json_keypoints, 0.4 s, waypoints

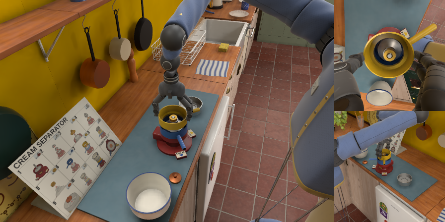R 648 -93 1112, 0 0 -100, -99 -15 1, 121, tips 0 -74 177, 15 70 178, -15 70 178. Base. Camera 382 686 1819, 27 -72 -64, -95 -31 -5
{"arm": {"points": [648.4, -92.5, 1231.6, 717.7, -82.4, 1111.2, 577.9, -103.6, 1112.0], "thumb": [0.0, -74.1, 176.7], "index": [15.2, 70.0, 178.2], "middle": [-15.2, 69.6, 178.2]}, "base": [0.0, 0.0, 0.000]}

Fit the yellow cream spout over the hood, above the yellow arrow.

{"arm": {"points": [647.0, -93.4, 1232.5, 708.9, -84.4, 1112.1, 583.9, -103.4, 1112.8], "thumb": [0.0, -60.6, 178.1], "index": [15.2, 58.2, 179.2], "middle": [-15.2, 58.8, 179.2]}}
